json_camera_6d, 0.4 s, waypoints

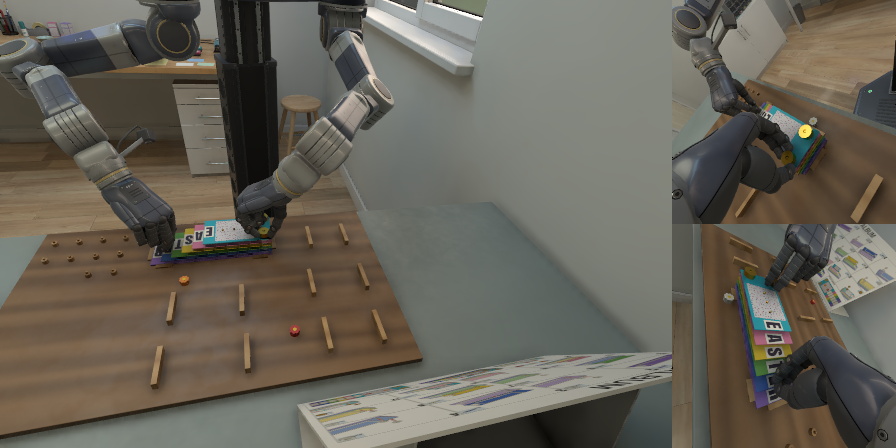R -339 37 678, -7 78 62, 88 34 -32, 0, tips 15 40 124, 24 48 124, 6 49 125, -10 41 60, -21 40 55. L -141 13 682, -8 78 62, 97 19 -12, 13, tips 14 -33 123, 24 -63 125, 6 -60 124, -10 -43 56, -22 -42 51. Base. Camera 1311, 8 -78 -62
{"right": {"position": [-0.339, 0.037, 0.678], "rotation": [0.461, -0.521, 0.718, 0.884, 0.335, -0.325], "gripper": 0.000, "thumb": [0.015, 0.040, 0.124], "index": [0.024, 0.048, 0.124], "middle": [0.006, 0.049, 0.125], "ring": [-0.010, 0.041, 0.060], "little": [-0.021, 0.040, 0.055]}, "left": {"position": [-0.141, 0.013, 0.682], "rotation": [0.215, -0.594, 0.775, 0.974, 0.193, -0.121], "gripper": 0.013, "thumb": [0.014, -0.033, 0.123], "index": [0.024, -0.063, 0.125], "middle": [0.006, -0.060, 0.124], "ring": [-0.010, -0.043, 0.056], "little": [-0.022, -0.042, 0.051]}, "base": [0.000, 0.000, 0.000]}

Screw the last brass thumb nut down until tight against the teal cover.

{"right": {"position": [-0.341, 0.040, 0.681], "rotation": [0.460, -0.523, 0.718, 0.884, 0.341, -0.319], "gripper": 0.000, "thumb": [0.015, 0.044, 0.123], "index": [0.024, 0.048, 0.124], "middle": [0.006, 0.048, 0.124], "ring": [-0.010, 0.040, 0.061], "little": [-0.021, 0.040, 0.055]}, "left": {"position": [-0.142, 0.013, 0.682], "rotation": [0.209, -0.594, 0.776, 0.975, 0.188, -0.119], "gripper": 0.022, "thumb": [0.013, -0.030, 0.123], "index": [0.024, -0.068, 0.125], "middle": [0.006, -0.065, 0.124], "ring": [-0.011, -0.042, 0.056], "little": [-0.022, -0.042, 0.051]}, "base": [0.000, 0.000, 0.000]}
